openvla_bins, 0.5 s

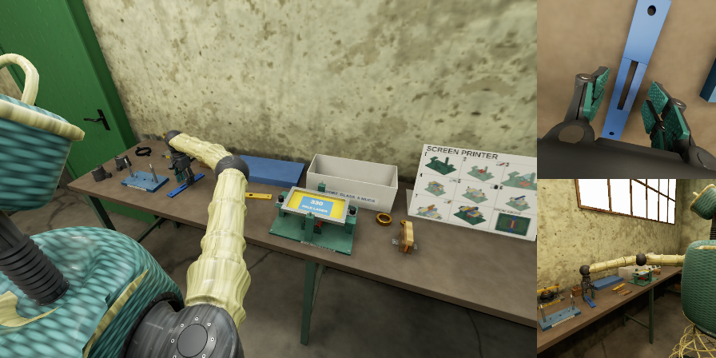R -427 5 1291, 3 82 57, -83 -29 47, 59. Base. Camera 762, -4 -82 -57

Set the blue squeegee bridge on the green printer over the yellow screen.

128 138 136 128 128 128 134 128 128 128
